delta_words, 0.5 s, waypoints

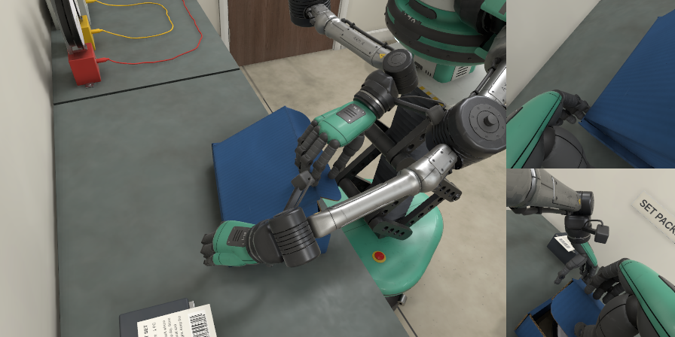R 130 520 487, -28 93 -22, -77 -36 -53, 40, tips 14 19 125, 21 74 126, 4 75 126, -13 75 121, -28 76 110. L -14 631 396, 10 97 21, 93 -2 -37, 85, tips 15 3 124, 21 -97 126, 4 -96 125, -12 -97 122, -28 -97 106. Base. Camera 687, 1 72 70, 100 -1 0

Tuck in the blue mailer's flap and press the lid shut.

R right 4 down 14 near 4 tipnear 1 cw 5 tipleft 2 open 1t502500500i500499500l500500500 L right 3 down 2 away 14 cw 4 close 1t500500500i500500500m500500500r500500500l500500500 B500500500
